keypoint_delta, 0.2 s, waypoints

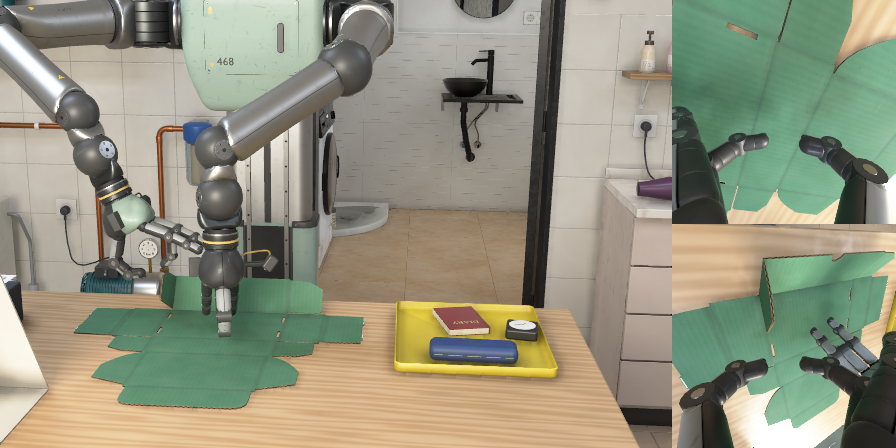R -322 497 1557, 42 90 -6, 89 -43 -13, 32, tips 0 -26 129, 23 103 129, 0 24 131, -23 103 129. L -186 565 1439, 1 100 -7, 18 -7 -98, 31, tips 0 25 129, 23 -100 131, 0 -23 130, -23 -103 129. Base. Camera 595, 0 25 97, 100 -1 0

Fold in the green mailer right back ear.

R481505479493500501487508500t500500500i500500500m500500500r500500500 L519498514523499503491500501t500501500i500497497m500500500r500499500 B500500500
